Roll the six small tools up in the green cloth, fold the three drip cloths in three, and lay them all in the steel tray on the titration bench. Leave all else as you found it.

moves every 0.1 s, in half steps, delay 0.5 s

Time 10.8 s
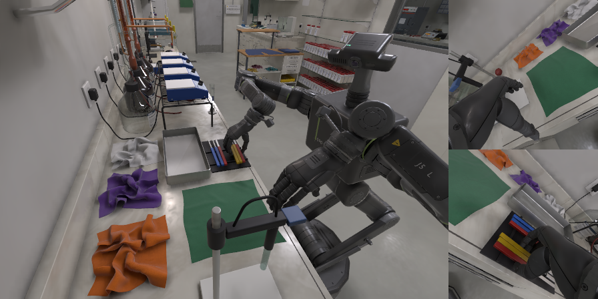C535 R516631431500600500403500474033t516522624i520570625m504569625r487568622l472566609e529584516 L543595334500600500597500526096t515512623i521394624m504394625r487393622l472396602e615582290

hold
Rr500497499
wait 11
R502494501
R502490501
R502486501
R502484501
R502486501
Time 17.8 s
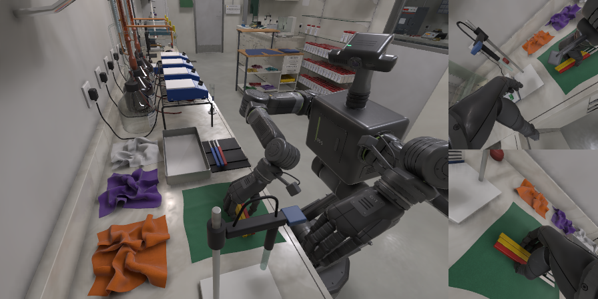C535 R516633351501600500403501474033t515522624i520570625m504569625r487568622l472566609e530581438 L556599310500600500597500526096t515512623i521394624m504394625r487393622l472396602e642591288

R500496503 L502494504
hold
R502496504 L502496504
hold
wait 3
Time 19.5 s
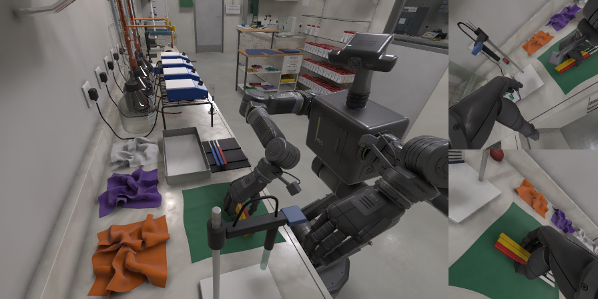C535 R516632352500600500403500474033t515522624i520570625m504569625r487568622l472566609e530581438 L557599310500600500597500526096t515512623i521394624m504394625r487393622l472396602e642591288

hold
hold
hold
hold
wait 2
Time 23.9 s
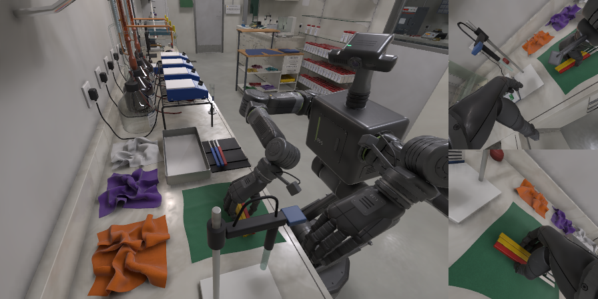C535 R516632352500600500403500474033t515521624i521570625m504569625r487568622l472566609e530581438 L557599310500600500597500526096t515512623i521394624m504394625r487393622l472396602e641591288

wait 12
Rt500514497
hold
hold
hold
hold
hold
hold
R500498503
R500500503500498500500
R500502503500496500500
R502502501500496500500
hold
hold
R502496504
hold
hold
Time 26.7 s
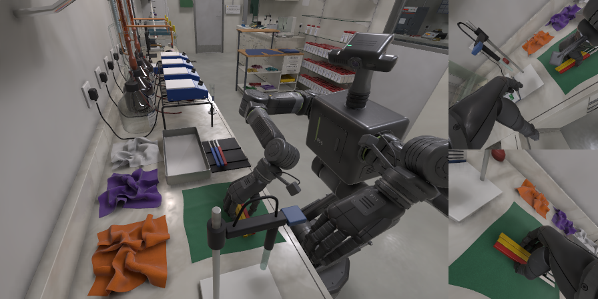C535 R516633352501600500404501472033t515521624i521570625m504569625r487568622l472566609e530581438 L557599310500600500597500526096t515512623i521394624m504394625r487393622l472396602e641591288

Rt500511498i500494499r500498499
Rt500504500i500498500m500499500r500499500
Rt500499500i500501500m500501500r500501500
Rt500499500i500501500l500502500
Rt500499500i500502500m500502500r500502500l500503500
Rt500498500i500502500m500503500r500503500l500504500
Rt500496500i500505500m500506500r500506500l500506500
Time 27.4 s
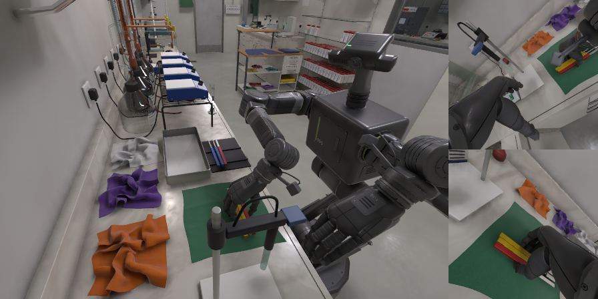C535 R516633352501600500404501472033t515521624i521570625m504569625r487568622l472566609e529581438 L557599310500600500597500526096t515512623i521394624m504394625r487393622l472396602e641591288

Ri500505500m500506500r500507500l500511500
Rt500498500
hold
Rt500501500
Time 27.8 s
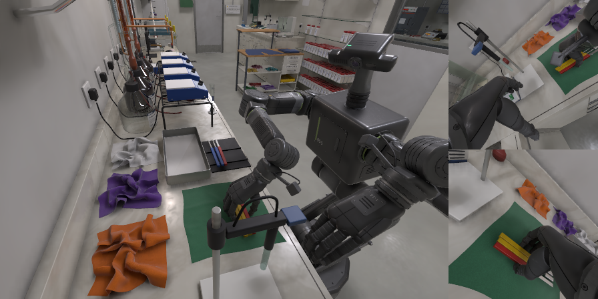C535 R516633352501600500404501472037t515519624i521571626m504571626r487569622l472567609e529581438 L557599310500600500597500526096t515512623i521394624m504394625r487393622l472396602e642591288

hold
hold
R502488501t500499500i500501500m500501500r500501500l500501500
R502476501t500498500i500502500m500502500r500502500l500502500
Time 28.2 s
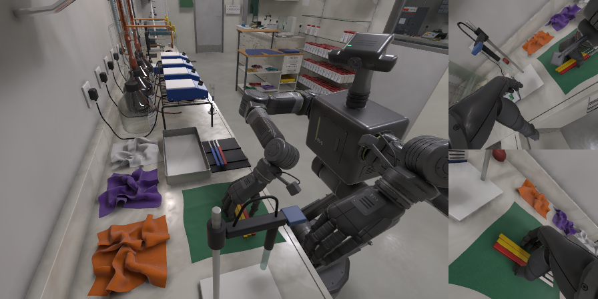C535 R516633352501600500404501472046t515516624i521577626m504577626r487577622l472579609e529581438 L557599310500600500597500526096t515512623i521394624m504394625r487393622l472396602e642591288

R500470503r500502500
R501468506t500498500i500502500r500502500l500502500
R502468518t500497500i500503500m500503500r500503500l500503500
R501468533i500502500m500502500l500502500
R500468554500502500500t500495500i500505500m500505500r500505500l501504500
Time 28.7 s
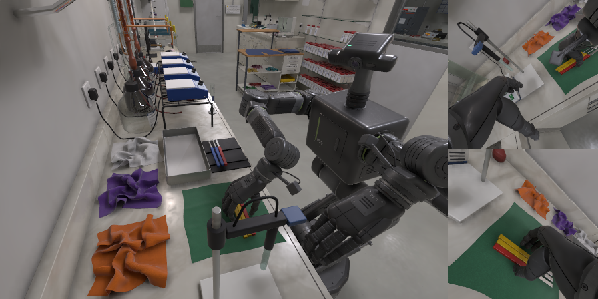C535 R516632352501600500404501472047t515516624i521578626m504578626r487578622l472580609e530581438 L557599310500600500597500526096t515512623i521394624m504394625r487393622l472396602e641591288

R500470572500504500500t500498500i500502500m500502500r500502500l501501500
R496476581t500494500i500506500m500505500r500505500l501502500
R495484583500502500500t500498500i500502500m500502500r500502500l500502500
R491492585t500494500i500506500m500506500r500506500l500504500
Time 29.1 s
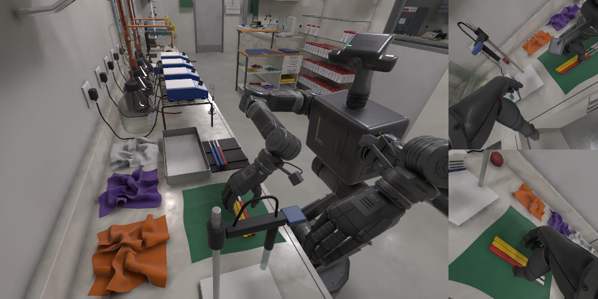C535 R516625354500600500404500472052t515513624i521580626m504581626r487581622l472584609e530577440 L557599310500600500597500526096t515512623i521394624m504394625r487393622l472396602e641591288

R488496589t500497500i500502500m500503500r500503500l500504499
R483498599t500493500i500506500m500506500r500507500l500505498
R481498605t500497500i500503500m500502500r500503500l500503499
R479498608t500494500i500506500m500506500r500506500l500505498
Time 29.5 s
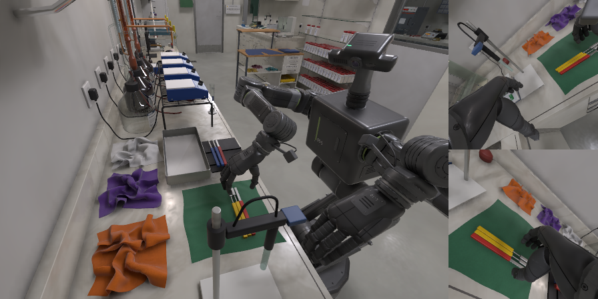C535 R515620369500600500404500474062t515509625i521585626m504585626r487586622l473587609e525573452 L557599310500600500597500526096t515512623i521394624m504394625r487393622l472396602e641591288

R479498605t500497500i500503500m500503500r500503500l500503499
R479498601t500494500i500506500m500507500r500506500l500505498
R482498593t500497500i500503500m500504500r500503500
R484498577t500494500i500506500m500506500r500506500l500505498
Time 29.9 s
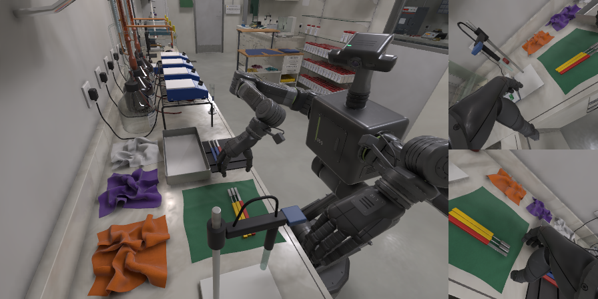C535 R512620389500600500403500474073t515503625i521591626m504591626r487592622l473592608e522573472 L557599310500600500597500526096t515512623i521394624m504394625r487393622l472396602e642591288

R487498560i500503500r500504500l500503499
R490502545t500496500i500503500m500504500r500504500l500503498
R492508536t500498499i500502499r500503500
R493514530l500502499
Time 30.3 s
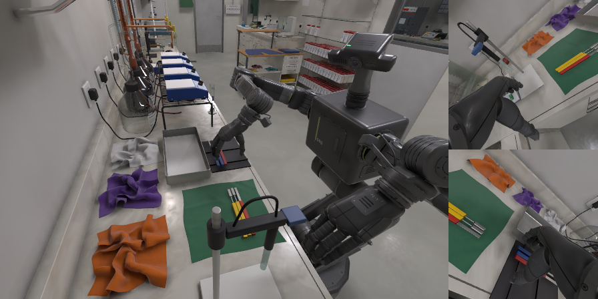C535 R508620409500600500403500474082t515498625i521595626m504595626r487596622l472597606e523575495 L557599310500600500597500526096t515512623i521394624m504394625r487393622l472396602e642591288

R495518524t501499499i500502499m500502499l500502499
R496518519t500499500i500504499
R498514513
R500506507
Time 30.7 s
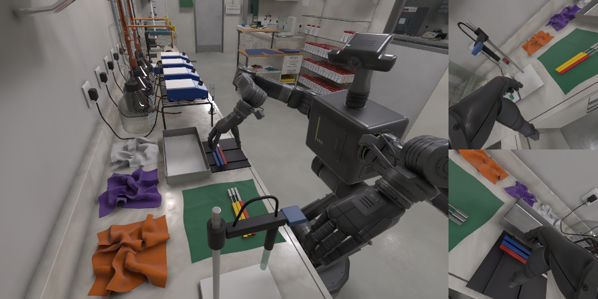C535 R504620424500600500403500474095t515492624i521602626m504602626r487602622l472601604e527578509 L557599310500600500597500526096t515512623i521394624m504394625r487393622l472396602e642591289

hold
hold
hold
hold
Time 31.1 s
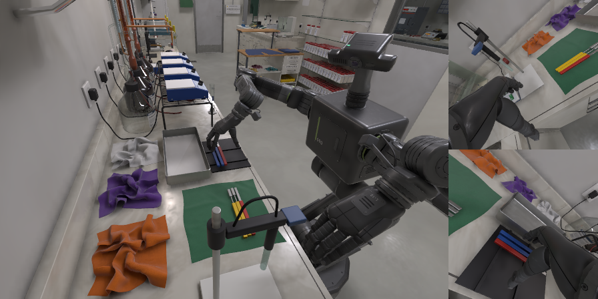C535 R503624428500600500403500474096t515490624i521601626m504604625r487604622l472603603e528580514 L557599310500600500597500526096t515512623i521394624m504394625r487393622l472396602e642591289

R502500501
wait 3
R500504503
R500510503
R499514502
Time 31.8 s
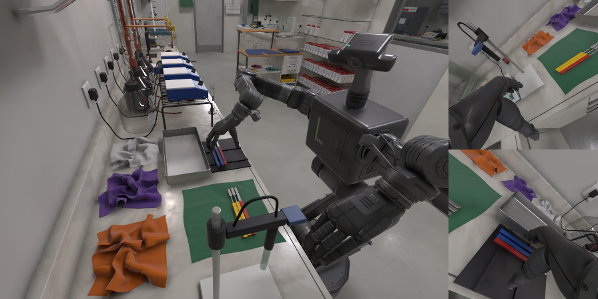C535 R503625428500600500403500474096t515490624i521603625m504604625r487604622l472603603e529581514 L557599310500600500597500526096t515512623i521394624m504394625r487393622l472396602e642591289

R499516502
R500516503
R500516503
R500514503
R502510501
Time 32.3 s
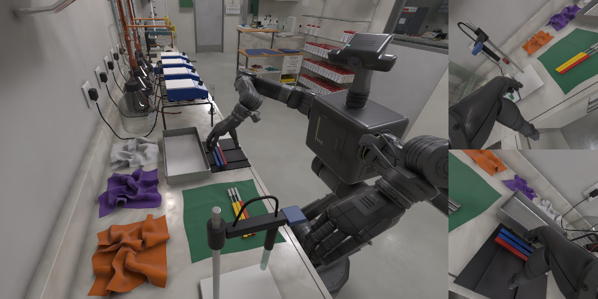C535 R503626428500600500403500474096t515490624i521603625m504604625r487604622l472603603e528582515 L557599310500600500597500526096t515512623i521394624m504394625r487393622l472396602e642591289

R502504501
hold
hold
Rt500505501i500498501m500496501r501498500
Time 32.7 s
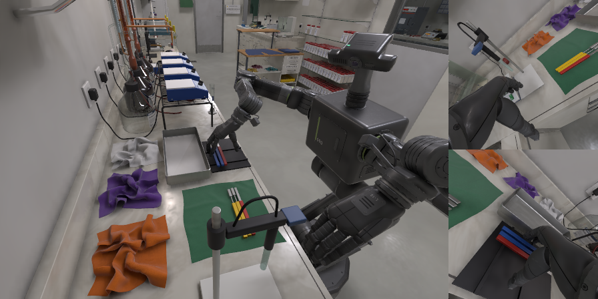C535 R503630428500600500403500474096t515490624i521603625m504604625r487604622l472603603e528584515 L557599310500600500597500526096t515512623i521394624m504394625r487393622l472396602e642591289

Rt500507501i500496501m500494501r501496500l500498501
Ri500496500
Rt500504500i500496500m500496500r500496500
Rt500504500i500497500m500496500r500496500
Ri500496500m500496500r500496500
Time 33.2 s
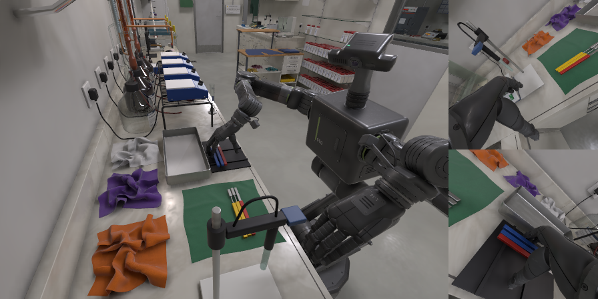C535 R503632428500600500403500474096t515490624i521603625m504604625r487604622l472603603e528585514 L557599310500600500597500526096t515512623i521394624m504394625r487393622l472396602e642591289

Rt500504500m500496500r500496500l500503499
Rt500504500i500497500m500496500r500496500
Ri500497500m500496500r500496500
Rt500503500i500497500m500495500r500496500
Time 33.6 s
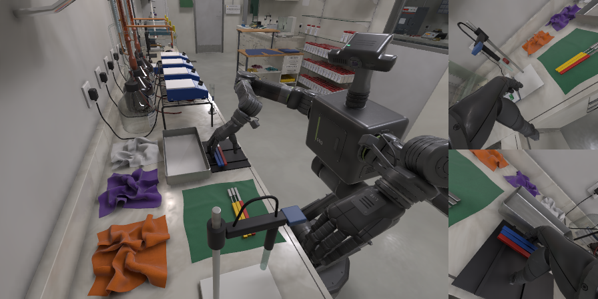C535 R503632428500600500403500474087t515497625i521599626m504598626r488600622l472601604e528585514 L557599310500600500597500526096t515512623i521394624m504394625r487393622l472396602e642591289

Rt500503500i500497500m500496500r500496500
Rt500503500i500497500m500495500r500496500
Rt500503500i500497500m500495500r500496500
Rt500503500i500497500m500495500r500496500
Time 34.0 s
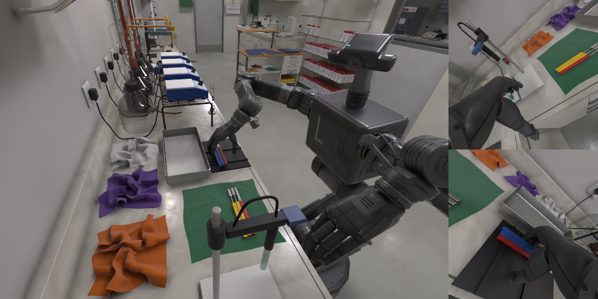C535 R503631428500600500403500474077t515502625i521594626m504593626r488594622l472604603e528585514 L557599310500600500597500526096t515512623i521394624m504394625r487393622l472396602e642591289

Rt500503500i500497500m500495500r499496500
Rt500503500i500497500m500495500r499496500
Rt500503500i500497500m500494500r500495500
Rt500503500i500496500m500494500r500495500
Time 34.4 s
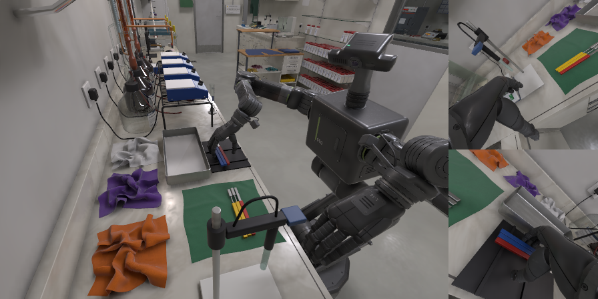C535 R503631428500600500403500474069t515505625i521590626m504588626r488589622l472604602e528585514 L557599310500600500597500526096t515512623i521394624m504394625r487393622l472396602e642591289

Rt500503500i500496500m500494500r500495500
Rt500503500i500496500m500494500r500495500
Rt500503500i500496500m500494500r500495500
Rt500503500i500495500m500494500r500495500
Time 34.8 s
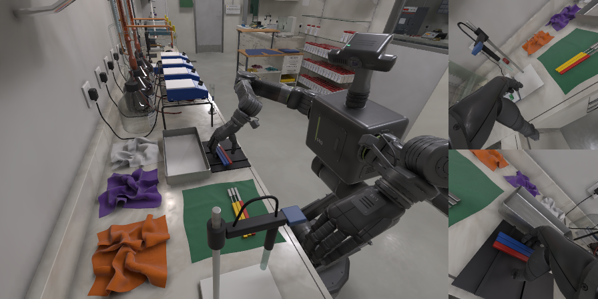C535 R503631428500600500403500474061t515509625i521586626m504582626r487584622l472604602e528585514 L557599310500600500597500526096t515512623i521394624m504394625r487393622l472396602e642591289

Rt500503500i500495500m500493500r500494500
Rt500503500i500495500m500493500r500494500
Rt500503500i500494500m500493499r500494500
Rt500499500i500494500m500499499r500494500
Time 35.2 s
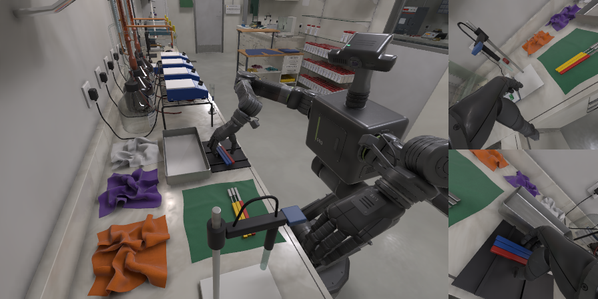C535 R503631428500600500403500474052t515512625i521582626m504576626r487579622l472604602e528585514 L557599310500600500597500526096t515512623i521394624m504394625r487393622l472396602e642591289

Ri500494500r500494500
Ri500494499r500494500
Ri500494500r500494500
Ri500494500r500500499
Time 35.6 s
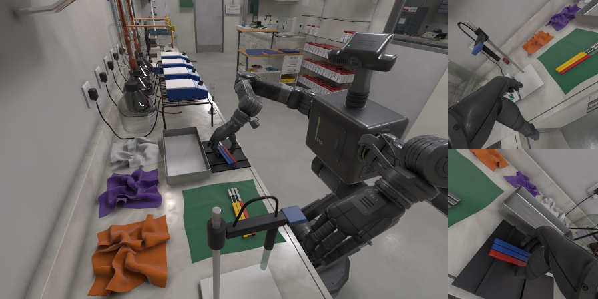C535 R503631428500600500403500474042t515515625i521576626m504567626r488571622l472604602e528585514 L557599310500600500597500526096t515512623i521394624m504394625r487393622l472396602e642591289

Ri500495500
Rt500502500i500499500r500499500l500501500
Rt501507499i500498499m500498499r500500501
Rt501513498i500496498m500497499r500499500
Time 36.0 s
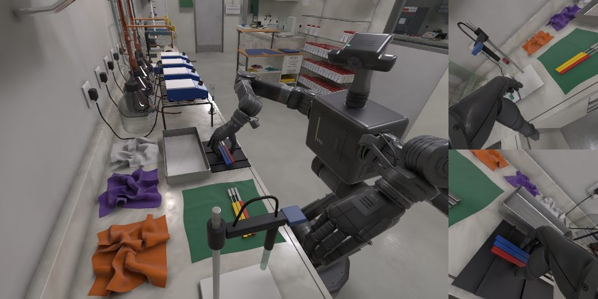C535 R503631428500600500403500474039t515513625i521569626m504566625r488565622l472604602e528585514 L557599310500600500597500526096t515512623i521394624m504394625r487393622l472396602e642591289

Rt501516498i500492498m500496499r500497499l500499501
Ri500491497l500499501
Rt500514498i500489497m500496499
hold
